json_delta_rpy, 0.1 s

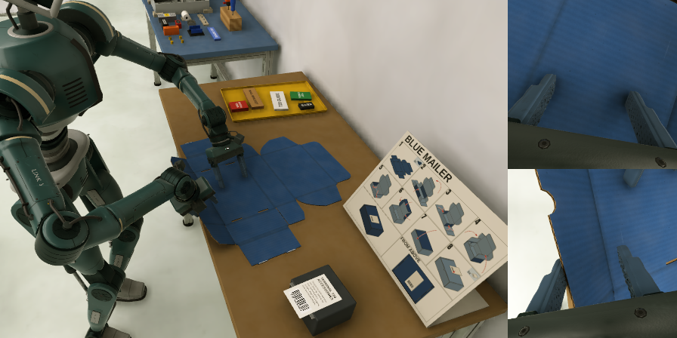R 451 -112 893, 26 45 -86, 77 45 46, 56. L 519 42 868, 34 -39 -86, -76 -65 0, 80. Base. Camera 602 -930 1763, -1 75 -66, 100 6 4

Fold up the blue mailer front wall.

{"right": {"position": {"x": 4.2, "y": 2.8, "z": 4.1}, "rotation": {"roll": -2.0, "pitch": 3.7, "yaw": 0.0}, "grip": 0.50}, "left": {"grip": 0.73}}
